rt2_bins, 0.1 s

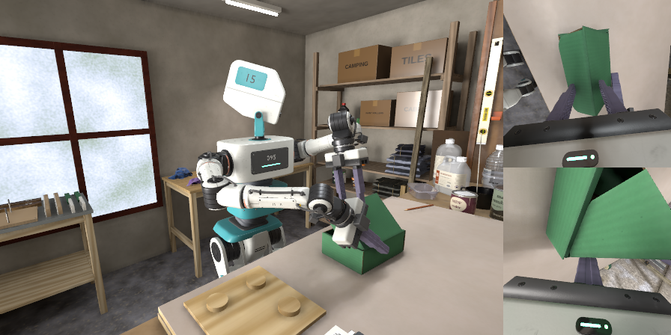R 663 -15 103, 28 70 -66, -25 71 65, 0. L 541 10 200, 23 -1 -97, 97 -2 23, 56. Base. Camera 1022 -702 502, -80 55 -22, 57 82 -3

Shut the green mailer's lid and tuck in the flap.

0 128 128 128 128 128 128 255 131 127 121 128 138 128 144 128 128 128
